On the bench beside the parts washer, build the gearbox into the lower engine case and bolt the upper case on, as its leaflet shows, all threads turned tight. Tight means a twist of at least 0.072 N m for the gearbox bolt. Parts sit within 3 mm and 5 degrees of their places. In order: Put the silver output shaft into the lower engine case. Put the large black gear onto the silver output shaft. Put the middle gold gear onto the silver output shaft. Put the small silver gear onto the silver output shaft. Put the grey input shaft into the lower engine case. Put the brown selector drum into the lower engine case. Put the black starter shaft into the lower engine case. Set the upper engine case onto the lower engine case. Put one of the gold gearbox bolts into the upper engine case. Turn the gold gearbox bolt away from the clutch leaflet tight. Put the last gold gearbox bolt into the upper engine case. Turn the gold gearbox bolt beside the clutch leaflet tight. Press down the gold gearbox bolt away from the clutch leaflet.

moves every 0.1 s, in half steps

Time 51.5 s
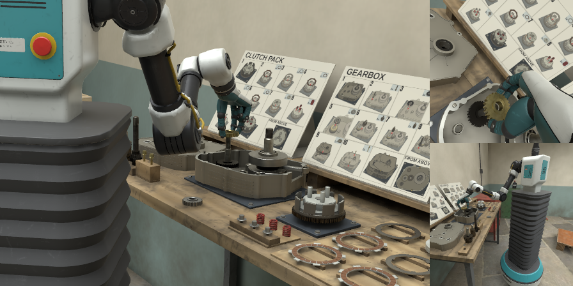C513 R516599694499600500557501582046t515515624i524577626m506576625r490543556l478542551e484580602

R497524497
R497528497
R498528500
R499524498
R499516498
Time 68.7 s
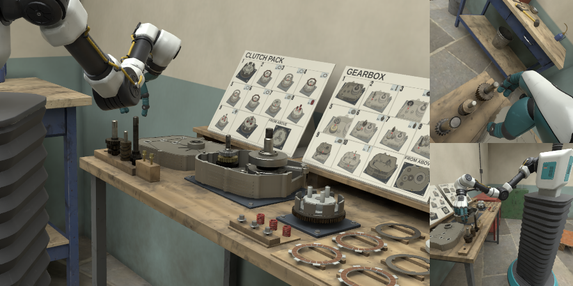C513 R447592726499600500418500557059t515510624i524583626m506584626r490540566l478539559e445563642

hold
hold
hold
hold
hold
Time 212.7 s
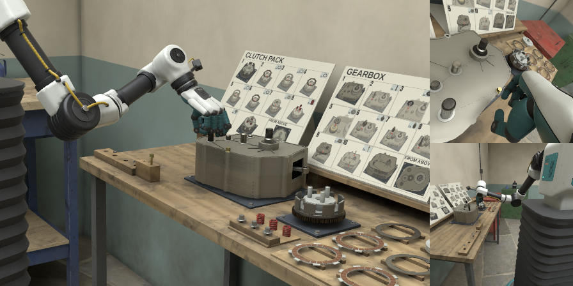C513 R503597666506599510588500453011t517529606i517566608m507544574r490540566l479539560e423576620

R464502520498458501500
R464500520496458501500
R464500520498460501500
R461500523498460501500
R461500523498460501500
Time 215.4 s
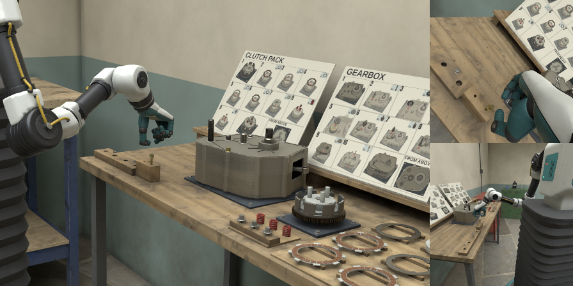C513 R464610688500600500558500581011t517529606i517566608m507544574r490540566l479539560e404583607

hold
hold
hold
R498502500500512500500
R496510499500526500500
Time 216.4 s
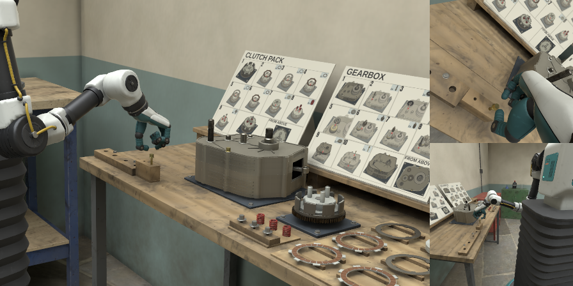C513 R463614688500600500580500559011t517529606i517566608m507544574r490540566l479539560e393589617

R498530501500510500500
R498522501
hold
hold
hold
Rt500505500i501495500
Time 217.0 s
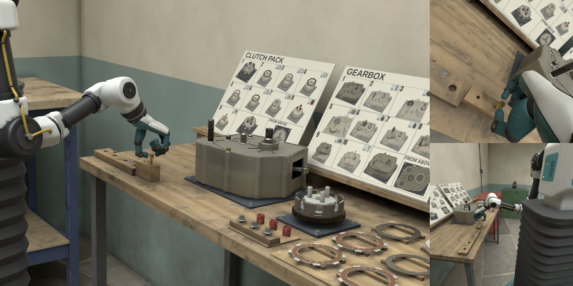C513 R463618688500600500583500556010t517529606i517565608m507544574r490540566l479539560e390589619

hold
Ri500494500
Ri500495500
Rt500501500i500494500
Rt500502500i501494500
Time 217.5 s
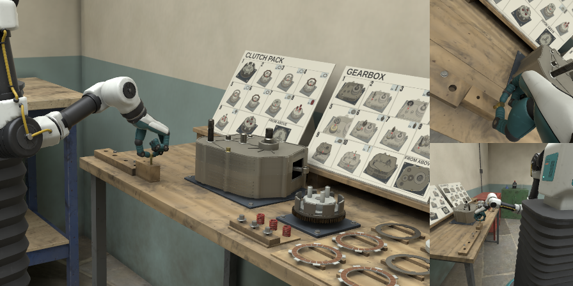C513 R463618688500600500583500556001t517534607i518557609m507544574r490540566l479539560e390589619

Rt500498499i500499499
Rt501502498i501497497m500500499r500500499l500500499
Rt501505497i501495496m500500497r500500497l500500497
Rt501507497i501493496
R498486501500496500500m500500497r500500497l501500497
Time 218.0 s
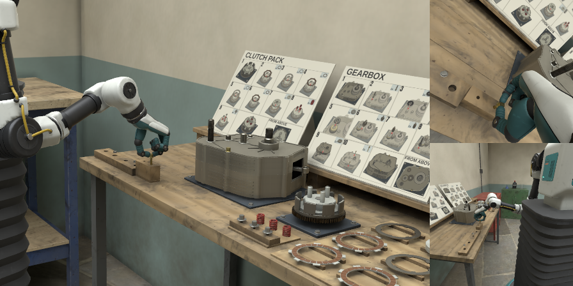C513 R463618688500600500583500556000t518535606i519556608m507544571r490540563l479539557e390589619

R498464501500490500500t500507497i501492496m500500497r500500497
R498440500500482498500m500500497r500500497l501501498
R500424500500476500500m500500497r500500497l500500498
R514418495500472500500m500500497l500500498
R538420489500472500500i502492496m500500497r500501497l500500498
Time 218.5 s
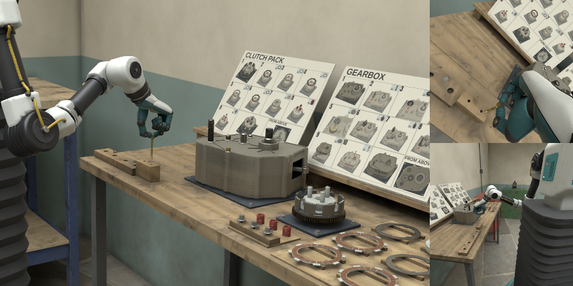C513 R465603688500600500571500570000t518535606i519556608m507544566r490540559l479540553e401586613

R560428483500470500500
R574442478500470502500m500500497l500501498
R583452474500472502500
R592456472500472500500m500501498r499501499l500501499
R599456470500472500500
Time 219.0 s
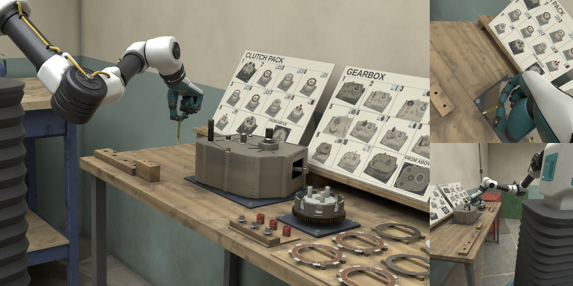C513 R486590681500600499551501586000t517535606i520555608m507545563r490541557l478541551e432559593

R604456465502472500500
R607454463502474500500t501507497r500501499l500501500
R600454464502476499500
R591454466500478498500
R571472473500482500500
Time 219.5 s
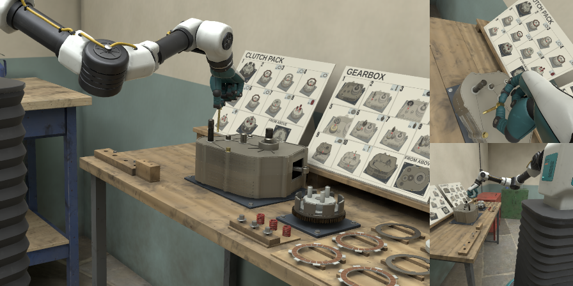C513 R512579672500600500531500595000t517535606i520555608m507545563r490542556l478542551e444544597

R546492481500488500500
R521504489
hold
R498498500
hold
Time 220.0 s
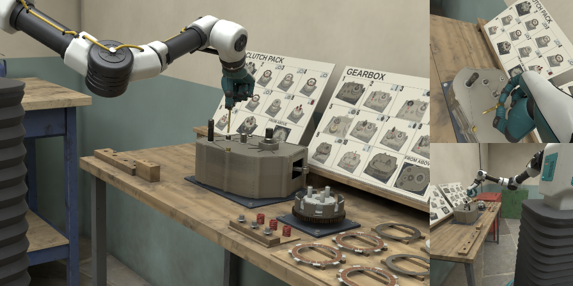C513 R516580670500600500528500596000t517535606i520555608m507545563r490542556l478542551e446545603

hold
hold
hold
R496496499
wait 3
B500499501
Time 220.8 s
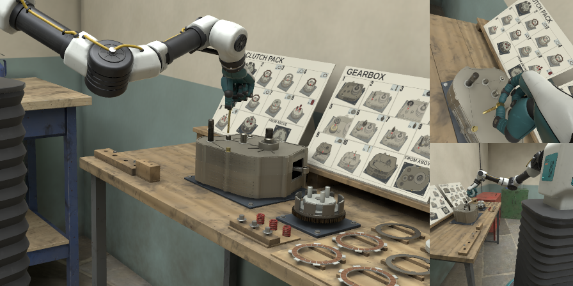C513 R516580670500600500528500596000t517535606i520555608m507545563r490542556l478542551e446545603

B499496503
R498496500t502506498i500492495r500501500 B497492507
B495487511
B494482515
B493477519
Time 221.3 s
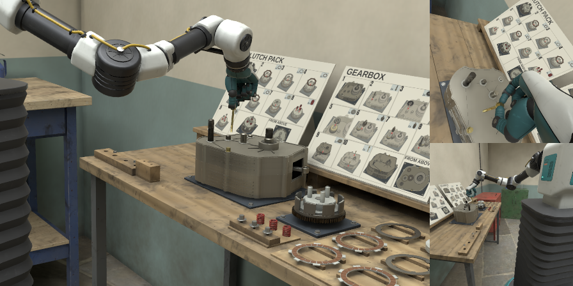C513 R519580671500600500525500597000t518535606i519555608m507545563r490543556l478542551e451545602

B491473522
B490469526
B489466529
B489463531
B488461532
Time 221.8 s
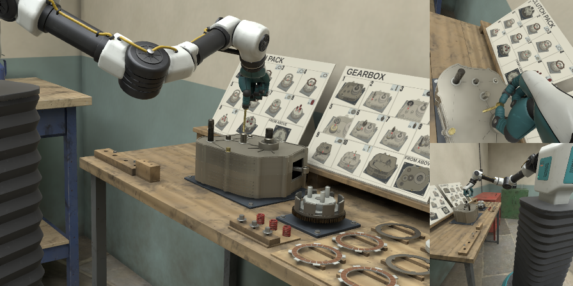C513 R528580674500600500514500599000t519535606i519555608m507545563r490543556l478542551e466545599

B488459534
B487459535
B487458535
B487458535
B487459535
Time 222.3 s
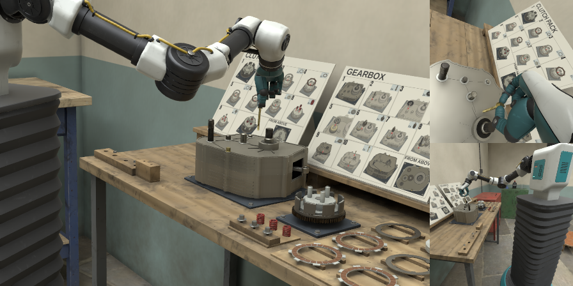C513 R538580680500600500501500600000t519535606i519555608m507545563r490543556l478542551e486545597

B488461533
B489463531
B489465530
B490469527
B491472523
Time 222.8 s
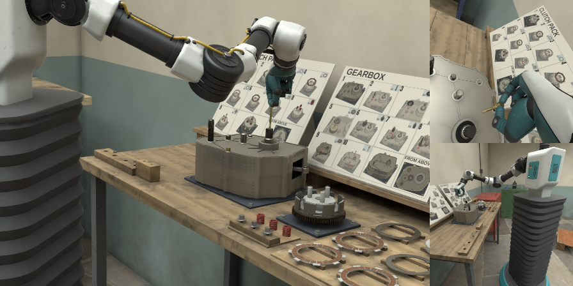C513 R545580686500600500490500600000t519535606i519555608m507545563r490543556l478542551e503545598

B492475520
B494480516
B495485513
B497490509
hold
